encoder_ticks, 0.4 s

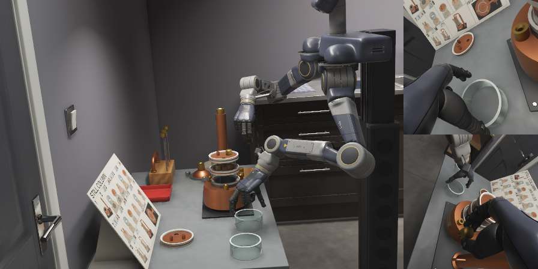R joints 55 63 -86 118 76 -67 -14, 375 -66 232, 2 3 -100, 30 95 4, 17, tips 15 30 124, 24 63 125, 7 61 125, -10 43 56, -22 42 51. L joints 85 43 -122 112 1 -71 69, 409 234 64, 0 0 -100, -94 -33 0, 96, tips 15 12 123, 24 -105 125, 7 -106 125, -10 -40 66, -21 -39 60. Torso joints 613. Base. Camera 487 1875 753, 4 -97 -24, -100 -2 -8
2675,2768,1068,3390,2918,1285,1886,17,15,30,124,24,63,125,7,61,125,-10,43,56,-22,42,51,3012,2536,664,3319,2058,1241,2837,96,15,12,123,24,-105,125,7,-106,125,-10,-40,66,-21,-39,60,613,0,0,2048

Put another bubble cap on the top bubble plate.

2474,2832,1147,3322,2772,1265,2217,2,17,41,121,23,55,123,6,58,123,-10,43,56,-21,41,51,3013,2537,664,3321,2058,1240,2837,96,15,12,123,24,-106,124,6,-106,125,-10,-41,65,-21,-39,60,613,0,0,2048
